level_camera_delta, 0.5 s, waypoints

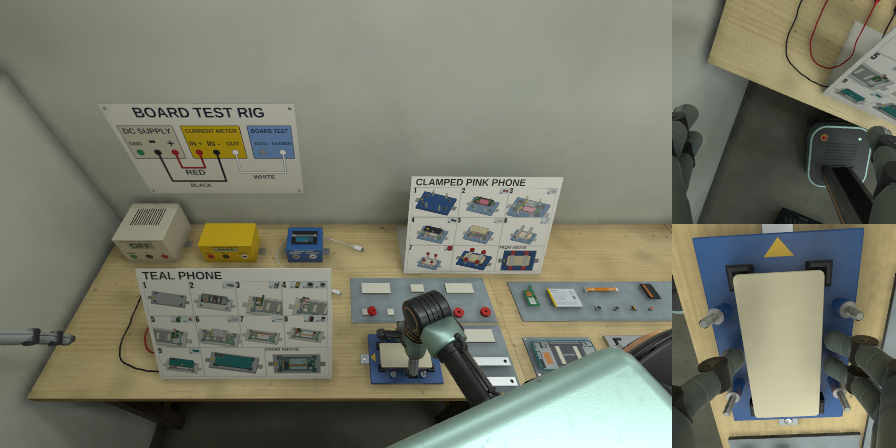R 173 800 266, 0 100 0, 0 0 100, 63, tips 0 -41 145, 12 39 146, -12 39 146. L -524 524 173, -6 98 16, 94 0 34, 126, tips 0 75 145, 12 -74 147, -12 -74 147. Base. Head -20 49. Camera 833, 0 76 65, 100 0 0

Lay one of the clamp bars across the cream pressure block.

R504466500500500500475t500513500i500487500m500487500 L500500500 B500500500 E501500
